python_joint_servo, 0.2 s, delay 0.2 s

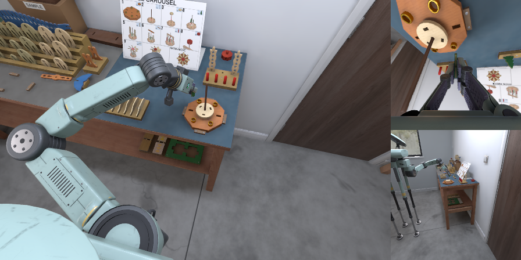R joints -70 96 72 118 91 68 145, 759 5 969, 54 -28 -80, 33 94 -10, 5. Torso joints 609. Base. Camera 253 -129 1541, 50 12 -86, 24 -97 0
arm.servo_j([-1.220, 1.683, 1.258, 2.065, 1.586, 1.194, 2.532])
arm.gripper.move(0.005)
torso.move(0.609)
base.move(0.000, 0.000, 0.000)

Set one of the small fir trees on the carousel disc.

arm.servo_j([-1.207, 1.621, 1.268, 2.094, 1.533, 1.171, 2.690])
arm.gripper.move(0.000)
